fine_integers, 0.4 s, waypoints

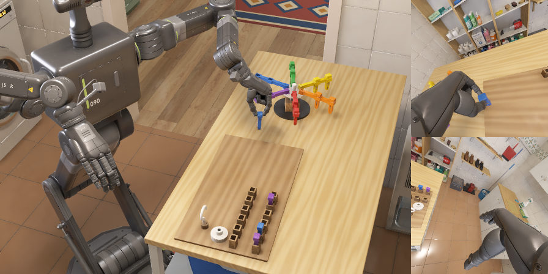R 431 -256 378, 0 0 -100, 100 0 0, 96, tips 15 -12 123, 21 106 124, 4 106 125, -13 107 122, -28 104 102. L 365 397 178, 12 -12 -99, -68 -73 1, 4, tips 15 -35 124, 16 -62 125, 7 -45 62, -10 -41 57, -22 -41 51. Base. Camera 1416 -774 1352, -58 51 -63, 68 73 -3
43149,-25621,37795,-22214,-22192,33,9600,1495,-1203,12307,2112,10565,12424,395,10633,12532,-1255,10668,12163,-2815,10436,10223,36522,39707,17797,28552,-11193,2350,354,1527,-3480,12410,1554,-6181,12495,676,-4488,6231,-1030,-4133,5667,-2189,-4145,5113,0,0,0

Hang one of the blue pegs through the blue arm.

43149,-25624,37786,-22225,-22196,14,9600,1492,-1200,12307,2113,10562,12425,393,10631,12533,-1256,10666,12164,-2816,10434,10224,29161,50278,19114,30671,-4691,2389,0,1621,-4662,11989,1725,-5053,12150,673,-4490,6220,-1014,-4316,5577,-2125,-4062,5160,-58,73,3
